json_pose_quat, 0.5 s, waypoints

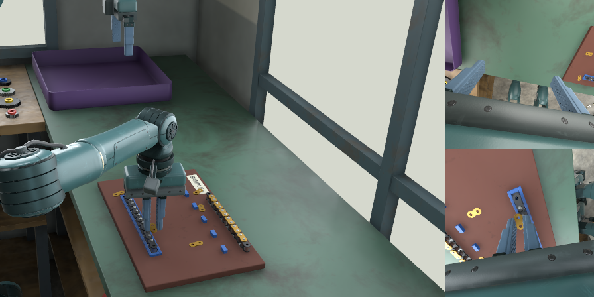R 437 -306 59, -1 1 -100, -99 14 1, 13. L 507 202 266, 0 0 -100, 0 -100 0, 110. Base. Camera 127 -1281 727, 38 82 -44, 92 -39 7
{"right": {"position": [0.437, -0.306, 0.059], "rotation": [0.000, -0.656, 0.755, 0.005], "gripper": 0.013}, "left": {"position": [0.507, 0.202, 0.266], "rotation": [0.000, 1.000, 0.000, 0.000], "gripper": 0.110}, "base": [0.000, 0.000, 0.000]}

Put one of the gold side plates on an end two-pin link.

{"right": {"position": [0.429, -0.316, 0.050], "rotation": [-0.001, -0.707, 0.707, 0.004], "gripper": 0.000}, "left": {"position": [0.507, 0.202, 0.267]}}
